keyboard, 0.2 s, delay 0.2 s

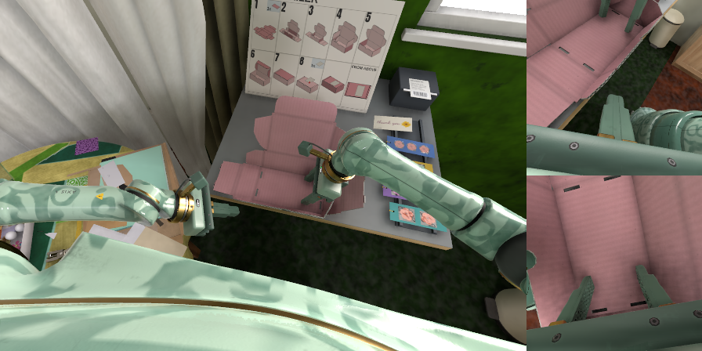R 120 556 270, -32 95 7, 21 0 98, 60. L -75 541 203, 74 65 17, 22 0 -98, 0. Base. Camera 1374, 0 87 49, 100 0 0

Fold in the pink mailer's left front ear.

L> d5 w22
